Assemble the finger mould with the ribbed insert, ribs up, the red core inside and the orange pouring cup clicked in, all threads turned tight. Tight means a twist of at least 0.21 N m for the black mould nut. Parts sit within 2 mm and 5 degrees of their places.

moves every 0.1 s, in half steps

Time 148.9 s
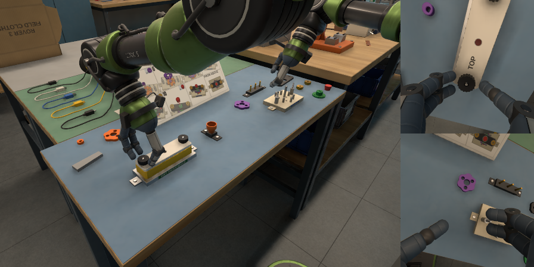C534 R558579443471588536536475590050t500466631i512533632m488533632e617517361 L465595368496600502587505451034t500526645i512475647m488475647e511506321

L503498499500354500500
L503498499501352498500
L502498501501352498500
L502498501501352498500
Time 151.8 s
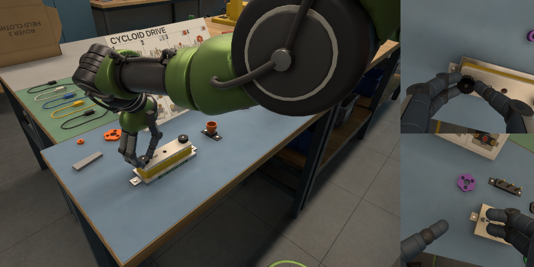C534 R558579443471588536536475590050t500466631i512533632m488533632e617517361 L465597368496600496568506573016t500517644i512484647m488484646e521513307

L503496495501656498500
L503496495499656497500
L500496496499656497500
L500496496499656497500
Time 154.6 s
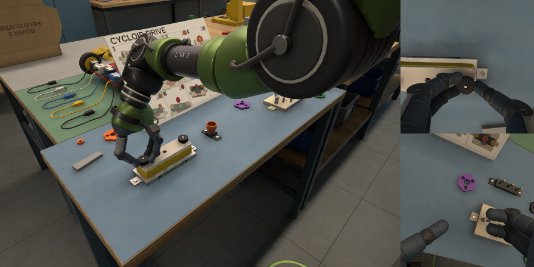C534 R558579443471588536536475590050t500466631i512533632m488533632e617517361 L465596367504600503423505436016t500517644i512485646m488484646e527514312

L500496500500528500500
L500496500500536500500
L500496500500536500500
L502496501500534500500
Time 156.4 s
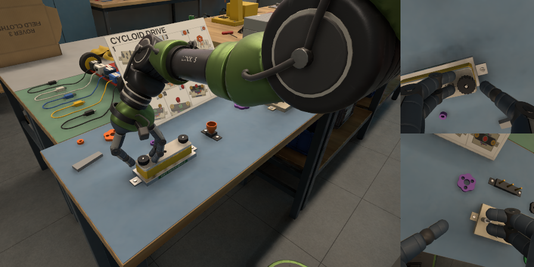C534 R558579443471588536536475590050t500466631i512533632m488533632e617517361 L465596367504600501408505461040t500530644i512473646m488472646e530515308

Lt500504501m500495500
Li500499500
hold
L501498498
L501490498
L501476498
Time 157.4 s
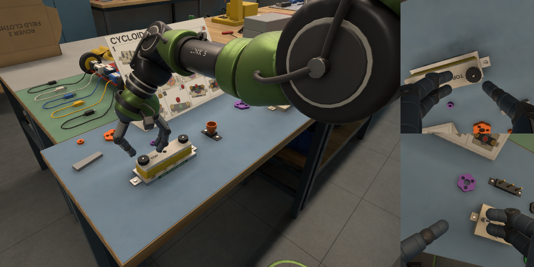C534 R558579443471588536536475590050t500466631i512533632m488533632e617517361 L468589371499600506407501463044t500531645i512470646m488470646e534517305

L590480583542538545500
L598490592542546545500
L601494600531552532500
L602498608510554515500
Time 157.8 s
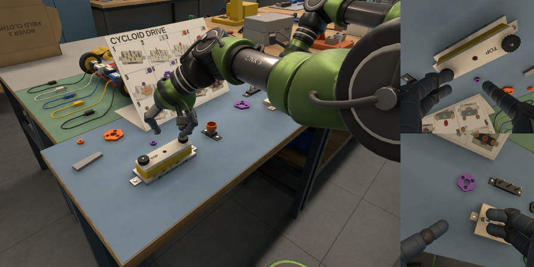C534 R558579443471588537536475590050t500466631i512533632m488533632e617517361 L482587386480593530403485484044t500531645i512470646m488470646e543519294

L598502610486556497500
L592504609463554485500
L586510604450548476500
L579516596444540473500
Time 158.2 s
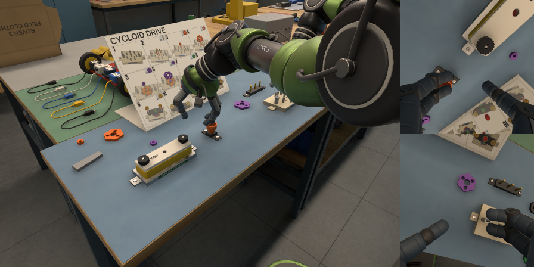C534 R558579443471588537536475590050t500466631i512533632m488533632e617517361 L498588403492598520402489515044t500531645i512470646m488470646e541517307

L565524575453528478500
L545530548469516486500
L526528523484508492500
hold
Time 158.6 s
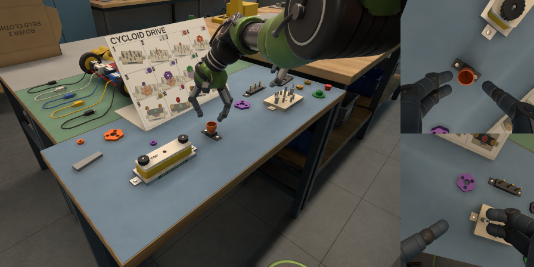C534 R558579444471588536536475590050t500466631i512533632m488533632e617517361 L507593413503600499404503528044t500531645i512470646m488470646e538510327

hold
hold
hold
hold
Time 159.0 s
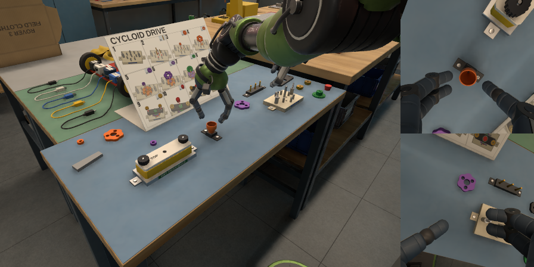C534 R558579443471588536536475590050t500466631i512533632m488533632e617517361 L508594413504600498404504529044t500531645i512470646m488470646e538510328

hold
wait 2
L499498497
hold
L499498497
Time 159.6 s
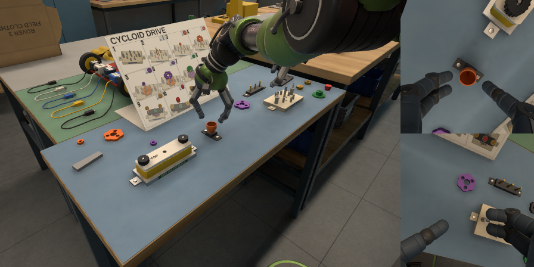C534 R558579443471588536536475590050t500466631i512533632m488533632e617517361 L507594413504600498404504529044t500531645i512470646m488470646e538510328

hold
hold
L499506497
L499514497502500501500
L499526497
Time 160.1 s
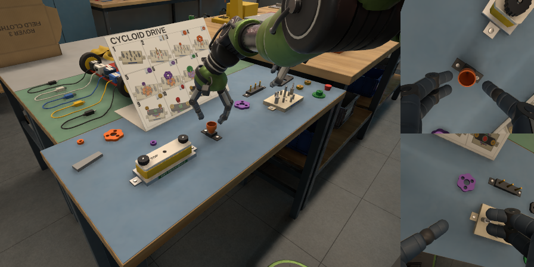C534 R558579443471588536536475590050t500466631i512533632m488533632e617517361 L507595413504600499404504529044t500531645i512470646m488470646e538509328

L501534498
L501534498
L501528498
hold
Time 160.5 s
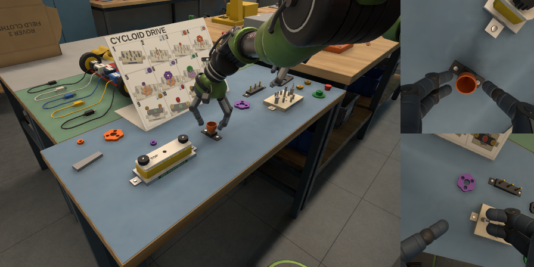C534 R558579443471588536536475590050t500466631i512533632m488533632e617517361 L507600413503600499404504529044t500531645i512470646m488470646e538508331

L502508496
hold
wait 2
Lt500496500i500504500m500504500
Lt500495500
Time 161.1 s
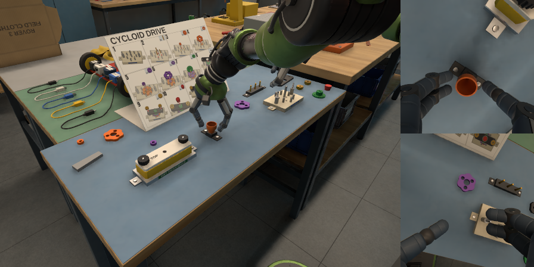C534 R558579443471588536536475590050t500466631i512533632m488533632e617517361 L507601413503600499404504529043t500531645i512471646m488470646e538508331

Lt500495500i500504500m500504500
Lt500495500i500504500m500504500
Lt500495500i500504500m500504500
Lt500495500i500504500m500504500
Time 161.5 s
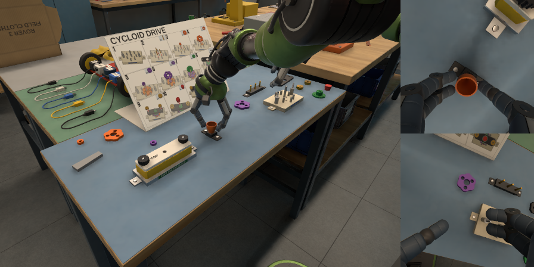C534 R558579443471588536536475590050t500466631i512533632m488533632e617517361 L507601413503600499404504529031t500524645i512476646m488476646e538508331

Lt500495500i500504500m500504500
Lt500495500i500504500m500504500
Lt500499500i500500501m500499500
Lt500490496i500507498m500507498
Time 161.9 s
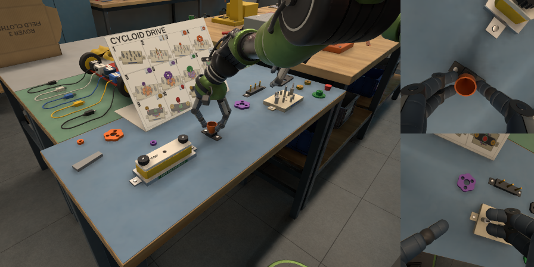C534 R558579443471588536536475590050t500466631i512533632m488533632e617517361 L507601413503600499404503529027t500521646i512478647m488477647e538508331

Lt500481491i500515494m500514495
Lt500475488i500521492m500521493
Lm500521492
hold
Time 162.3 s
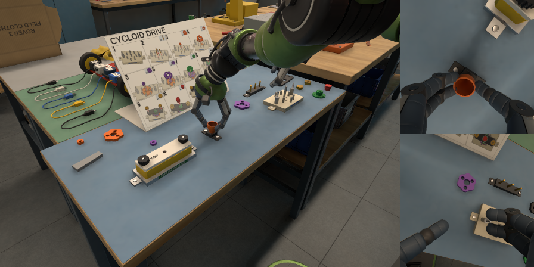C534 R558579443471588536536475590050t500466631i512533632m488533632e617517361 L507601413503600499404503529022t500518644i512479646m488478646e538508331

hold
L501486498
L499470497
L496448491500498500500
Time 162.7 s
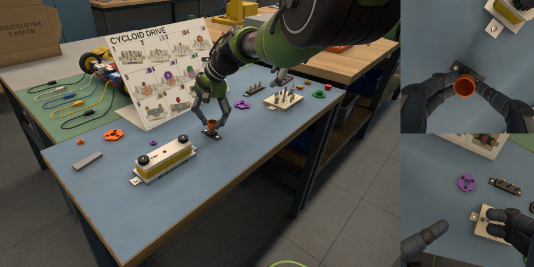C534 R558579443471588536536475590050t500466631i512533632m488533632e617517361 L507599413503600499404503529022t500518644i512479646m488478646e538508330

L487430482500494500500
L466422457501486498500
L441426431502478496500
L420446408500470496500
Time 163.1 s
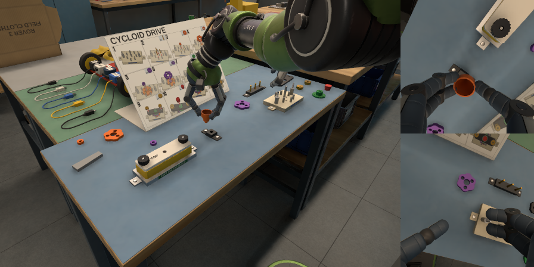C534 R558579443471588536536475590050t500466631i512533632m488533632e617517361 L501587406504600500402504521022t500518644i512479646m488478646e538512322

L410466396500468496500
L404486391500466496500
L405498389500468496500
L408508395499472497500
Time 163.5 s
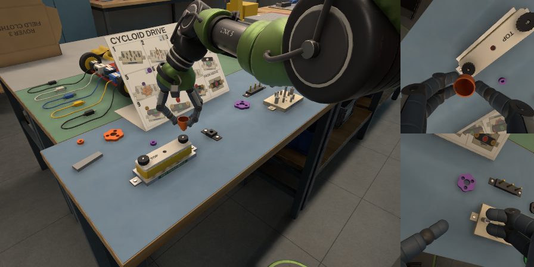C534 R558579443471588536536475590050t500466631i512533632m488533632e617517361 L485584389507600502400507503022t500518644i512479646m488478646e536515312

L419518405499478497500
L441526431498486499500
L466530457t500478491i500520492m500522492
L485522481
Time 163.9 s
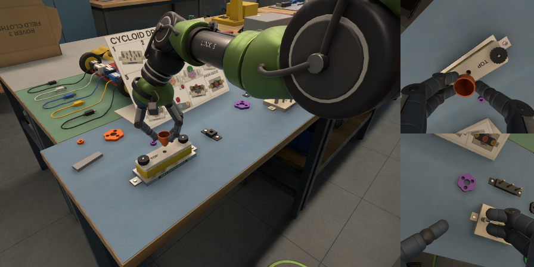C534 R558579443471588536536475590050t500466631i512533632m488533632e617517361 L475588379508600502401508495022t500518644i512480646m488478646e534516307

hold
hold
L501500498500498500500
hold
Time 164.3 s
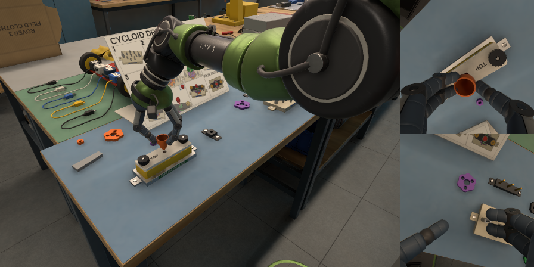C534 R558579443471588536536475590050t500466631i512533632m488533632e617517361 L475590378508600501401508494022t500519644i512480646m488479646e534516307

hold
hold
L503502499
L503506499502500501500
L503510499
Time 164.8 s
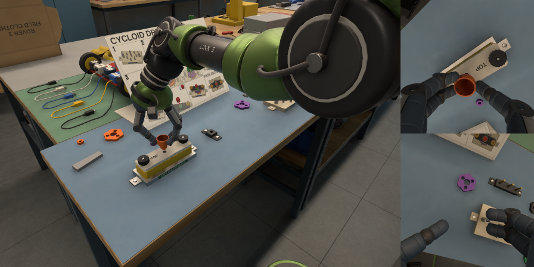C534 R558579443471588536536475590050t500466631i512533632m488533632e617517361 L475590378508600502401508494022t500519644i512480646m488479646e534516307

L503514499
L503514499502500501500
L503512499
hold
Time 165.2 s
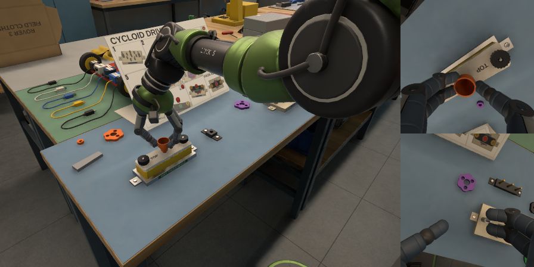C534 R558579443471588536536475590050t500466631i512533632m488533632e617517361 L475592379508600502401508494022t500519644i512480646m488479646e534516307

hold
hold
hold
L501504498t500473487i500523490m500525489
L501508498t500465480i500530486m500532485
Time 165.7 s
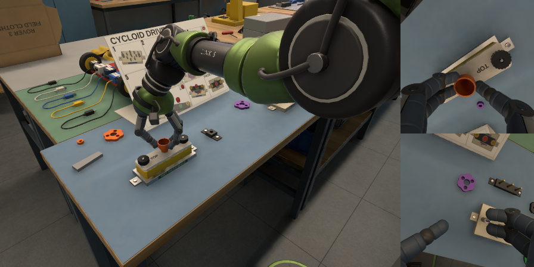C534 R558579443471588536536475590050t500466631i512533632m488533632e617517361 L475593378508600503401508494022t500518644i512480646m488479646e534516307

L501512498t500464478i500531485m500533484
L501514498t500466480i500529486m500532485
L501520498
L501526498t500465479i500531485m500534483
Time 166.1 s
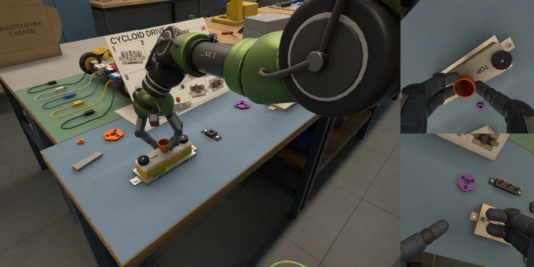C534 R558579443471588537536475590050t500466631i512533632m488533632e617516361 L475594378508600503400508494021t500517643i512481645m488478646e534516308

L501530498t500464477i500530486m500532485
L502536496
hold
L504532497
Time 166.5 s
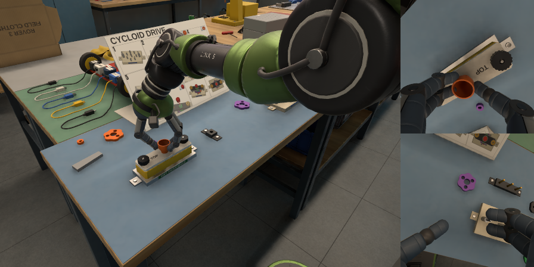C534 R558579443470588537536475590050t500466631i512533632m488533632e617516361 L475595378507600503400508494020t500515642i512479645m488477645e533516308

hold
L505526498
L505520498
L505512498
L505506498
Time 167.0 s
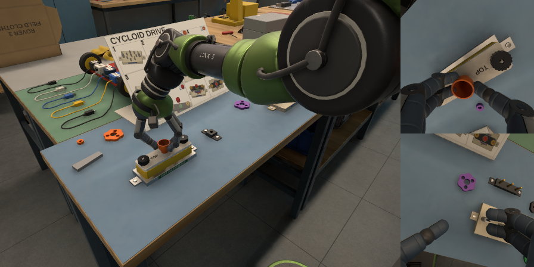C534 R558579443470588537536475590050t500466631i512533632m488533632e617517361 L475595378508600503401508494020t500515642i512479645m488477645e533516308

L505500498
hold
hold
hold
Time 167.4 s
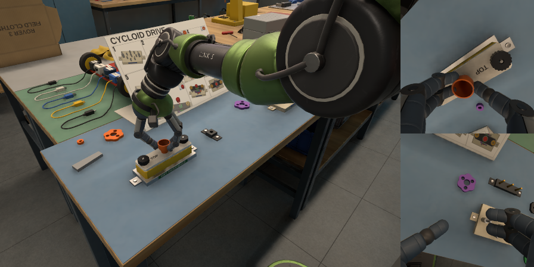C534 R558579443471588536536475590050t500466631i512533632m488533632e617517361 L475594378508600503401508494020t500515642i512479645m488477646e533516308

hold
L504500500t500470483i500528488m500530488
Lt500475488i500523491m500526491
Lt500480492i500519494m500521494
L504500500t500485495i500514496m500516496
L503498499t500491498i500509498m500511498
L503496499t500496500i500504499m500506499
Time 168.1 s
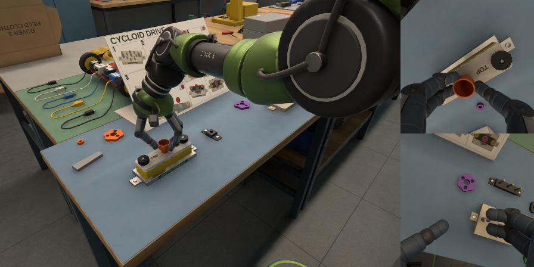C534 R558579443471588537536475590050t500466631i512533632m488533632e617517361 L475594378508600503400508494023t500518644i512479646m488477646e534516308

L503496499t500497500i500502500m500504500
L503494499t500498500m500503500
Li500501500
L503494499t500498499m500502499
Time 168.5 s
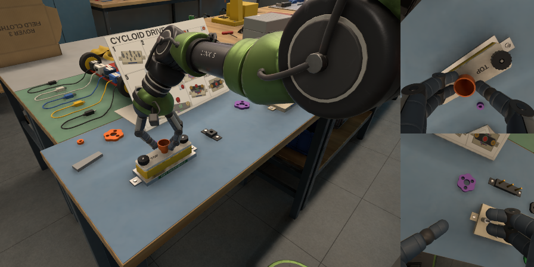C534 R558579443471588536536475590050t500466631i512533632m488533632e617517361 L475593378508600503401508494025t500520645i512478647m488477647e534516307

hold
Lt500499499i500501499
Lt500499500
Lm500501500
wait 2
Lt500499500i500501500
Lt500500499i500501500m500501500
Lt500502500i500498500m500499500
Lt500503500i500497500m500497500
Lt500504500i500496500m500495500
